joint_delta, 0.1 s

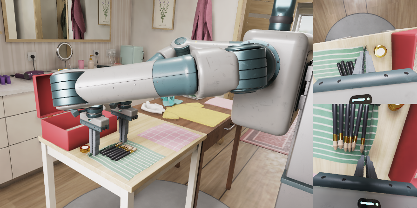R joints 91 -2 -124 73 -78 58 -19, 622 70 13, 1 0 -100, 100 0 1, 7. L joints 77 38 -98 91 79 -74 -35, 626 242 13, 0 0 -100, 100 0 0, 6. Torso joints 735. Base. Camera -111 859 534, 55 -78 -30, -80 -59 7

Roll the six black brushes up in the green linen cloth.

R497499499498500499498499 L498499499496500501497501 B500500500
